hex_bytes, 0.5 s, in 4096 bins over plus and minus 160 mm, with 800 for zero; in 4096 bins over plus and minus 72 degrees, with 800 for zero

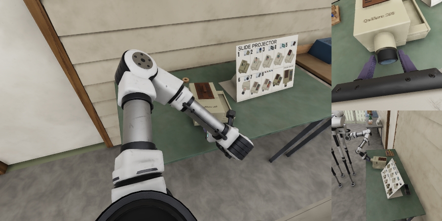R 208 554 400, -4 64 77, 100 -1 5, 57. Base. Camera 620, 0 74 67, 100 0 0

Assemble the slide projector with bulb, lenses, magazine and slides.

8128026FB8008008007A7800800800
